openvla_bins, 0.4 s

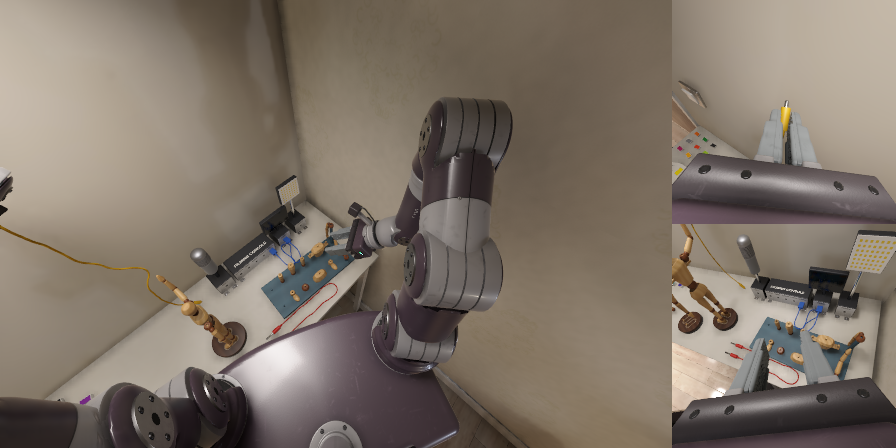R -6 54 701, -75 20 63, 26 -79 55, 41. L -568 -32 367, -84 4 54, 31 -78 54, 11. Base. Camera 922, 0 -58 -82

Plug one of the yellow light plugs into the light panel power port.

128 128 128 128 128 128 110 168 104 155 126 98 141 0 128 128 128
